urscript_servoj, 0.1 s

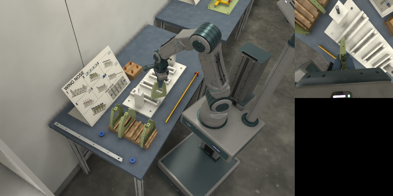R joints 34 16 -47 133 20 38 -71, 142 -340 182, 1 0 -100, -42 -91 0, 15. Torso joints 530. Base. Camera 829 341 1255, -41 -47 -78, -75 66 0
servoj([0.5972, 0.2754, -0.8217, 2.3155, 0.3437, 0.6595, -1.2460])
rq_move(219)
set_torso([0.530])
set_base([0.000, 0.000, 0.0000])

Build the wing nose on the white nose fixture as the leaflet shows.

servoj([0.7617, 0.3446, -0.8472, 2.2468, 0.4100, 0.6923, -1.2873])
rq_move(255)
